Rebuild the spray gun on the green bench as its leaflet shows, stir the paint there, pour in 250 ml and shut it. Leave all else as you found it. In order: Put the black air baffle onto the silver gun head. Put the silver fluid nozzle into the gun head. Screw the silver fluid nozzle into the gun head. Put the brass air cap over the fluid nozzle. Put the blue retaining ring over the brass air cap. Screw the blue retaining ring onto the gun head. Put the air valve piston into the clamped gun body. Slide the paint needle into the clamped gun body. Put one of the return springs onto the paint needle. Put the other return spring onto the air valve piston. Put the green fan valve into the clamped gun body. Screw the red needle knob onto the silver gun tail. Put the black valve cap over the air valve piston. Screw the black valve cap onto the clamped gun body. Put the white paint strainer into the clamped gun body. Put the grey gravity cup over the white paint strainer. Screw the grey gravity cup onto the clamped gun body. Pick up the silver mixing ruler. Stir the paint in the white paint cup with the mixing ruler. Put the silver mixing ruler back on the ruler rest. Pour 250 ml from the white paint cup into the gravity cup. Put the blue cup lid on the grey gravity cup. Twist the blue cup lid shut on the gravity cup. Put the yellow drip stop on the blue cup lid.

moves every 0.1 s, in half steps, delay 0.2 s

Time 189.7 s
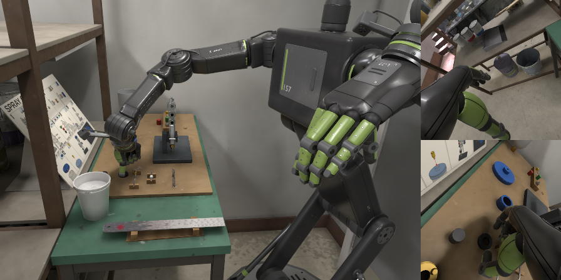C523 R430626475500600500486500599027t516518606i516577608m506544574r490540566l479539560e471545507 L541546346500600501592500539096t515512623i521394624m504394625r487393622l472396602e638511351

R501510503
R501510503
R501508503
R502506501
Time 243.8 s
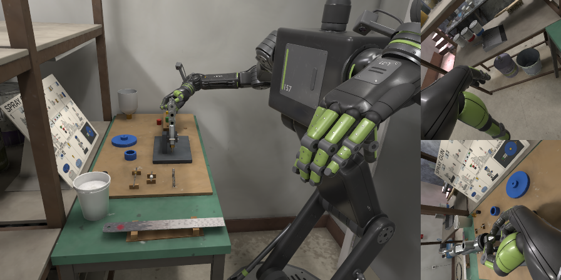C523 R462590542511502401415553492007t518531607i518561608m506545563r490543556l478542551e552568583 L541545346500600500592500539096t515512623i521394624m504394625r487393622l472396602e638511351

R500500496
hold
R499498497
hold
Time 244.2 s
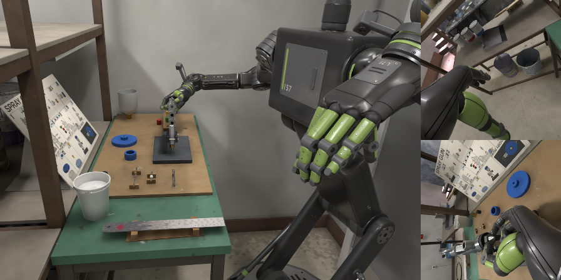C523 R462590541511501401415553492006t518531607i518561608m506545563r490543556l478542551e553569582 L541545346500600500592500539096t515512623i521394624m504394625r487393622l472396602e638511351

R498498499
hold
hold
R499500497499500493500
R501500498501500480500
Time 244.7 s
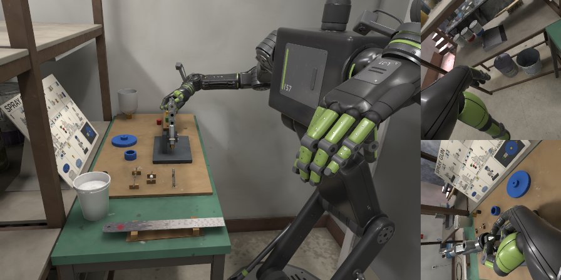C523 R462589541511501401415553492007t518531607i518561608m506545563r490543556l478542551e553568582 L541545346500600500592500539096t515512623i521394624m504394625r487393622l472396602e638511351

R500498500503500470500
R498498499505500467500
R500498500503500475500
R499498502502500487500
